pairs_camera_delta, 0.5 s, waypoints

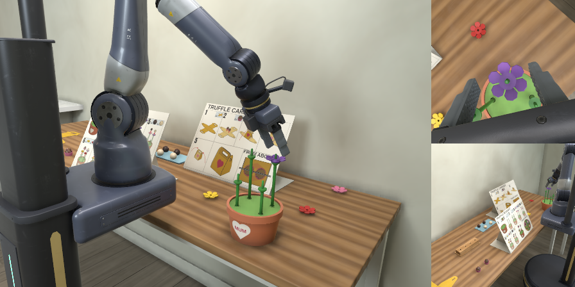R 154 8 829, 43 80 41, 37 26 -89, 64. Base. Camera 475, 2 -96 -27

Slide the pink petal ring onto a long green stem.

position x=+134 y=+26 z=+147 rotation rx=+0.4 ry=-5.7 rz=-1.6 grip=+4 | base forward=+0 left=+0 turn_left=+0.0
